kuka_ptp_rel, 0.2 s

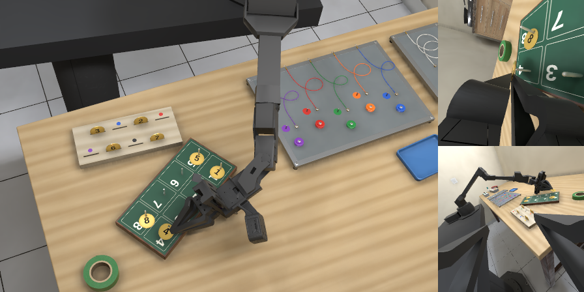R joints 27 0 148 123 59 33, 311 -180 187, 28 94 -19, 95 -30 -10, 66. L joints 15 66 47 77 51 -10, 676 146 48, 30 -86 -41, -15 38 -91, 1. Camera 1064 86 960, -51 16 -84, 23 97 5

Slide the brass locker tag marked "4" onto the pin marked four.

L: PTP_REL {A1 0.09, A2 0.60, A3 -0.08, A4 0.37, A5 -0.03, A6 -0.41}
L: GRIP(0.0)
